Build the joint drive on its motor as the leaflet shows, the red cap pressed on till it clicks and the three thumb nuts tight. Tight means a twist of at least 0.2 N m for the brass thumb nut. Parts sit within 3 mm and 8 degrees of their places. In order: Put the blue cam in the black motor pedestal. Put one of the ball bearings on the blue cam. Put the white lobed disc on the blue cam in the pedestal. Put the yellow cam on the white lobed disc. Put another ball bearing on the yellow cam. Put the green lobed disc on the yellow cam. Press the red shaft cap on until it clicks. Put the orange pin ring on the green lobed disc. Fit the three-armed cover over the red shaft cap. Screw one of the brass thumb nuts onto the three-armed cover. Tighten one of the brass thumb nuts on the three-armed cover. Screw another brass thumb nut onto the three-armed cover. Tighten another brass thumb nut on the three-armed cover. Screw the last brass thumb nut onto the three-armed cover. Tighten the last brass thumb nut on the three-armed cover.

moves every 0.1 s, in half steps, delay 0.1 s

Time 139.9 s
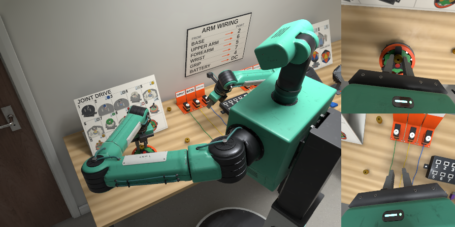C543 R554765548474594522564500577023e656728565 L471776483502600501599498513025e448700394

L499498498501522502500
L499498498501504502500
hold
L499498498500492502510
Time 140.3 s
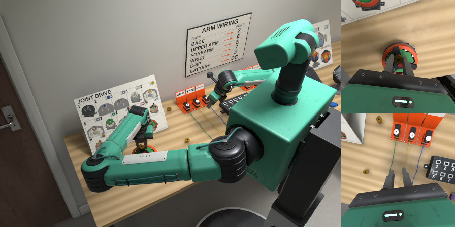C543 R554765548474594522564500577023e656728565 L471776483501600501600499508025e448700394

L499498498500452502508
L499496498500412500500e501506502
L502498499500394500500
L502498500500392500500
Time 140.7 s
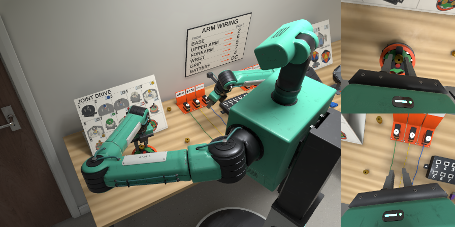C543 R554765547474594522564500577023e656728565 L470776483500600501580499560033e448701394

L502498499500392498500
L500498498502392499500
L500498498502392500500
L502500499500392500500
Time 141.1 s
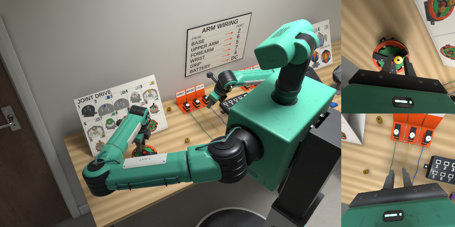C543 R554765547474594522564500577023e656728565 L470775483500600501501499600033e449705393

L502498499500392498500
L502498499500392498500
L500498498500392500500e504512501
L500500498500392500500
